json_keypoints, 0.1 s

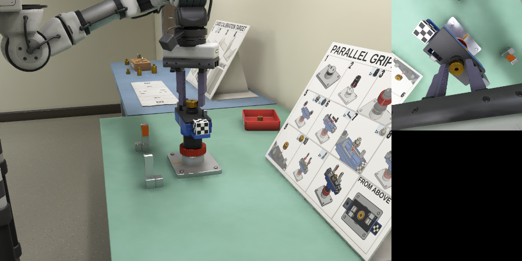R 541 -361 153, 0 0 -100, -73 68 0, 33. Base. Camera 178 -1156 367, 40 86 -31, 90 -43 -2
{"arm": {"points": [541.0, -361.2, 273.3, 560.2, -378.6, 153.1, 521.5, -342.6, 153.4]}, "base": [0.0, 0.0, 0.000]}

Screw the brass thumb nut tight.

{"arm": {"points": [541.7, -360.9, 273.1, 561.0, -378.0, 152.9, 521.8, -342.6, 153.2]}, "base": [0.1, 0.0, 0.000]}
